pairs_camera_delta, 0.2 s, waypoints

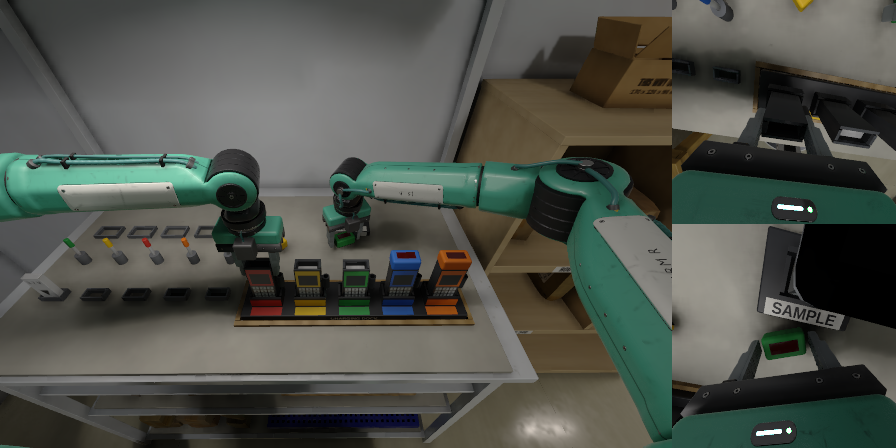R 22 39 742, -4 66 75, 92 -27 28, 67. L -151 88 541, -1 74 68, 100 0 1, 52. Base. Camera 570, 0 -74 -68

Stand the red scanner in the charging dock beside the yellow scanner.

R: position x=+0 y=+5 z=+5 rotation rx=+0.2 ry=+0.0 rz=+0.0 | L: position x=+0 y=+5 z=+5 rotation rx=+0.1 ry=+0.0 rz=+0.0 grip=-10 | base forward=+0 left=+0 turn_left=+0.0
